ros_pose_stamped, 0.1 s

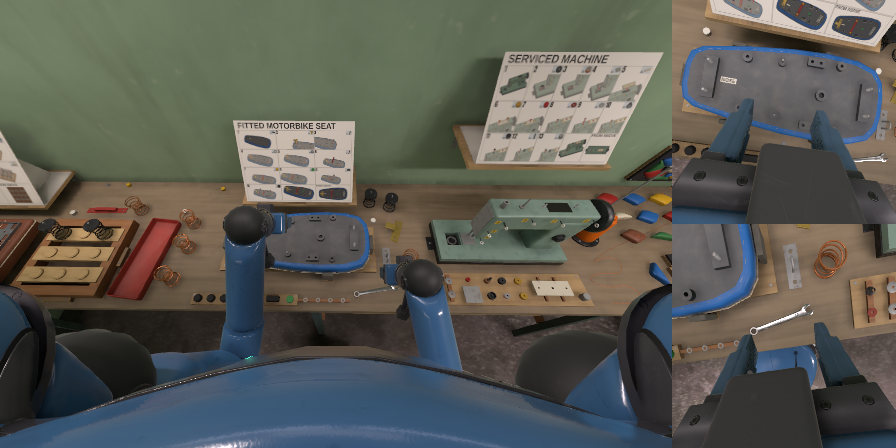R 358 -170 239, 40 0 -92, 0 -100 0, 64. L 470 169 331, 56 -1 -83, -2 -100 0, 64. Base. Head 0 58. Camera 99 -1 914, 53 0 -85, 0 -100 0
right_pose: {position: {x: 0.3576, y: -0.1702, z: 0.2392}, orientation: {x: 0.979, y: 0.001, z: 0.206, w: 0.002}}
right_gripper: {position: 0.0641}
left_pose: {position: {x: 0.4705, y: 0.1689, z: 0.3309}, orientation: {x: 0.956, y: -0.008, z: 0.294, w: 0.001}}
left_gripper: {position: 0.0642}
base: {forward: 0.0000, left: 0.0000, turn_left: 0.000}
head: {pan: 0.001, tilt: 1.012}

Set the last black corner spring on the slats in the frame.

right_pose: {position: {x: 0.3576, y: -0.1697, z: 0.2393}, orientation: {x: 0.979, y: 0.001, z: 0.206, w: 0.002}}
left_pose: {position: {x: 0.4705, y: 0.1696, z: 0.3308}, orientation: {x: 0.956, y: -0.008, z: 0.294, w: 0.001}}
base: {forward: 0.0020, left: -0.0511, turn_left: 0.000}
